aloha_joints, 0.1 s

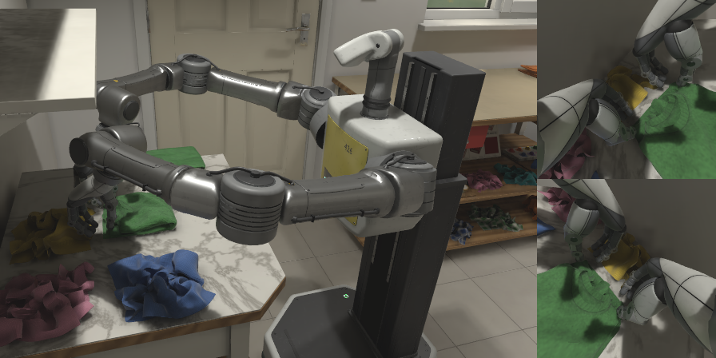R joints 88 55 -74 79 -91 65 -152, 702 -131 836, -17 2 -99, 94 31 -15, 22, tips 15 31 134, 25 70 136, 7 70 136, -12 71 132. L joints 95 38 -78 70 -93 65 -143, 711 -12 836, -16 -3 -99, -94 32 14, 22, tips 15 -32 134, 25 -70 135, 6 -70 135, -11 -70 131. Torso joints 478. Base. Camera 656 927 1457, -30 -82 -49, -95 31 5
[1.656, 0.657, -1.355, 1.218, -1.626, 1.137, -2.494, 0.21, 0.015, -0.032, 0.134, 0.025, -0.070, 0.135, 0.006, -0.070, 0.135, -0.011, -0.070, 0.131, 1.541, 0.954, -1.297, 1.382, -1.581, 1.137, -2.650, 0.22, 0.015, 0.031, 0.134, 0.025, 0.070, 0.136, 0.007, 0.070, 0.136, -0.012, 0.071, 0.132, 0.478, 0.000, 0.000, 0.000]

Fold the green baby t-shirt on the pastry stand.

[1.675, 0.679, -1.364, 1.270, -1.684, 1.104, -2.433, 0.24, 0.015, -0.030, 0.134, 0.025, -0.072, 0.135, 0.006, -0.071, 0.135, -0.011, -0.072, 0.131, 1.550, 0.980, -1.296, 1.438, -1.641, 1.094, -2.600, 0.25, 0.015, 0.029, 0.134, 0.025, 0.071, 0.136, 0.007, 0.072, 0.136, -0.012, 0.072, 0.132, 0.478, 0.000, 0.000, 0.000]
